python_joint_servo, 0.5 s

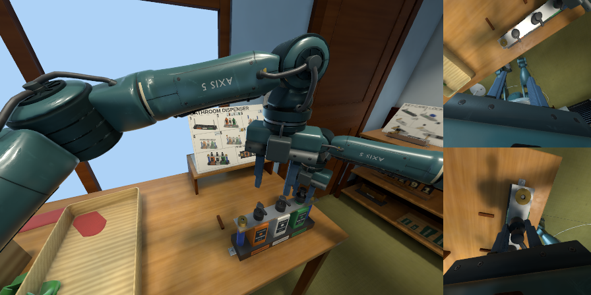R joints 97 61 -98 99 -87 88 89, 466 -323 166, 0 -1 -100, -77 -63 0, 32. L joints 113 -9 -79 77 -68 101 -120, 337 -135 346, -1 -1 -100, -52 -86 1, 44. Torso joints 388. Base. Camera 120 -10 546, 88 -9 -46, -11 -99 0
right.servo_j([1.698, 1.061, -1.704, 1.729, -1.517, 1.544, 1.547])
right.gripper.move(0.032)
left.servo_j([1.980, -0.162, -1.377, 1.349, -1.188, 1.762, -2.092])
left.gripper.move(0.044)
torso.move(0.388)
base.move(0.000, 0.000, 0.000)

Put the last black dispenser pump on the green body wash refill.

right.servo_j([1.700, 1.065, -1.704, 1.735, -1.522, 1.538, 2.512])
right.gripper.move(0.000)
left.servo_j([1.984, -0.164, -1.374, 1.342, -1.185, 1.767, -2.095])
torso.move(0.386)
